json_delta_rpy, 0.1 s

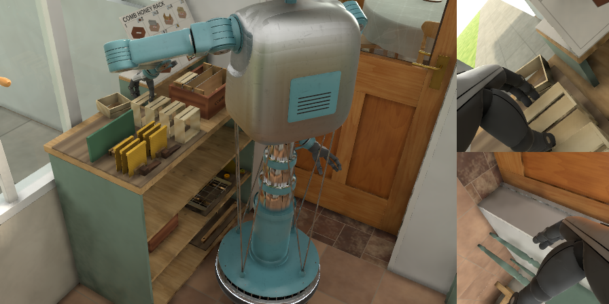R 60 -292 609, -85 -6 -52, 23 -93 -27, 96, tips 15 -12 123, 21 106 124, 4 106 125. L 407 410 918, -1 0 -100, -81 -59 1, 54, tips 15 -12 124, 24 -81 126, 6 -81 126. Base. Camera -1209 752 1822, 74 -33 -58, -39 -92 3

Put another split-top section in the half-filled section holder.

{"left": {"grip": 0.50, "thumb": {"thumb_x": 0.1, "thumb_y": -2.6, "thumb_z": 0.0}, "index": {"index_x": 0.0, "index_y": 2.5, "index_z": -0.5}, "middle": {"middle_x": 0.0, "middle_y": 3.0, "middle_z": -0.5}}}
